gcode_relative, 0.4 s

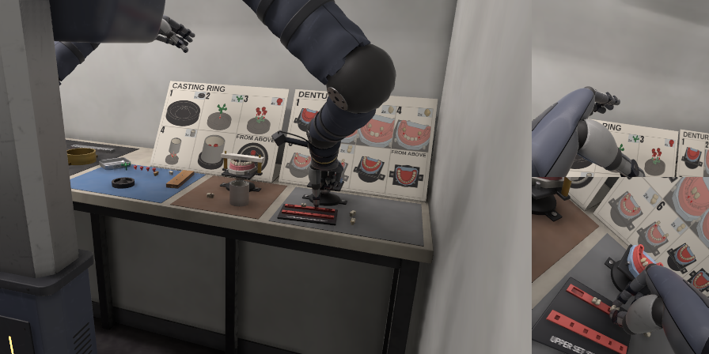R 396 -381 33, 0 0 -100, 100 1 0, 0, tips 15 37 125, 16 55 126, 7 44 67, -9 40 59, -21 40 54. L 561 36 395, 39 -74 -55, -92 -26 -29, 96, tips 15 12 123, 21 -106 124, 4 -106 125, -13 -107 122, -28 -104 102. Base. Camera -594 -497 410, 92 23 -31, 25 -97 3

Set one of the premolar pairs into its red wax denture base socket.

T1 G91 G1 X8.2 Y-2.9 Z38.7 A0.3 B-0.2 C12.7 S0.0
T1 M100 (middle) -0.1 0.5 -1.1
T1 M100 (ring) -0.9 0.9 -1.1
T1 M100 (little) -0.3 0.8 -1.2
